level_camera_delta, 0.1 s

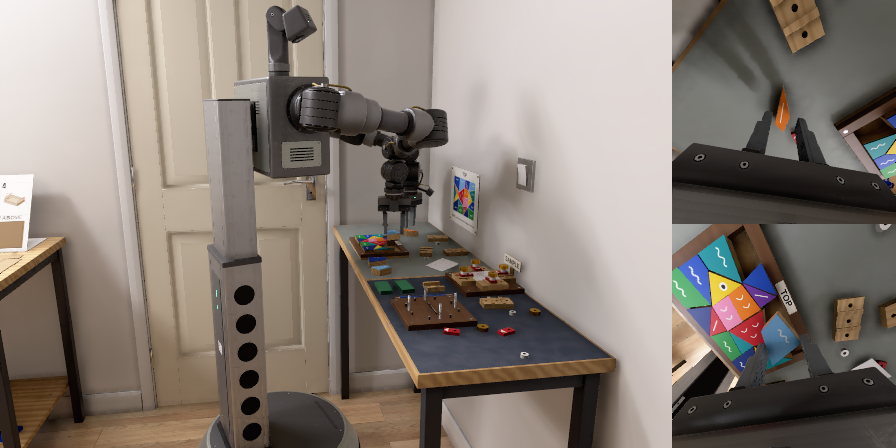R 198 447 1758, 1 100 0, 99 -1 -10, 45. L 282 477 1987, -1 100 0, -70 0 -71, 33. Base. Camera 527, 0 23 97, 100 1 0

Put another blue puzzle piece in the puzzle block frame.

R498504512500516500494 L500500501500500500500 B500500500
